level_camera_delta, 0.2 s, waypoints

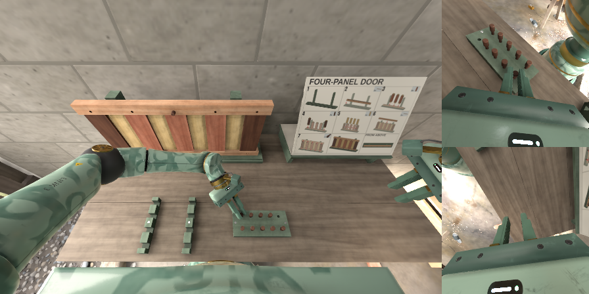R 437 357 144, 0 100 0, 19 0 98, 24. L 70 559 147, 52 58 -63, -77 0 -64, 11. Base. Head 0 51. Camera 605, 0 78 62, 100 0 0

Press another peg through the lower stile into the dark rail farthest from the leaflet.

L500500500500500500489 B500500500 E499499
